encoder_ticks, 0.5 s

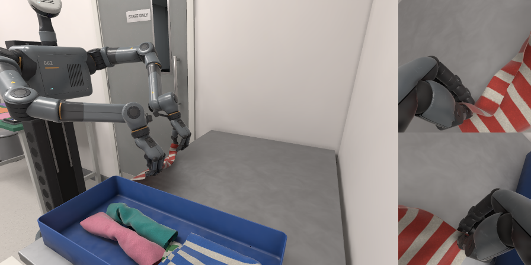R joints 58 27 -61 66 48 -69 50, 686 -80 865, -27 0 -96, 96 1 -27, 0, tips 17 46 120, 24 56 124, 6 56 124, -13 52 121. L joints 93 44 -122 87 79 -35 72, 646 150 859, -27 0 -96, -96 0 27, 0, tips 15 -42 122, 24 -53 124, 6 -54 125, -13 -48 121. Torso joints 690. Base. Camera 1188 -637 1260, -45 83 -32, 88 47 0
2713,2354,1353,2803,2594,1265,2618,0,17,46,120,24,56,124,6,56,124,-13,52,121,3105,2552,662,3035,2944,1649,2867,0,15,-42,122,24,-53,124,6,-54,125,-13,-48,121,690,0,0,2048

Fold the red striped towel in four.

2713,2354,1353,2802,2594,1265,2618,0,19,57,115,23,45,120,6,52,122,-13,52,121,3105,2552,662,3035,2944,1648,2867,0,20,-63,113,23,-41,120,6,-47,122,-13,-48,121,690,0,0,2048
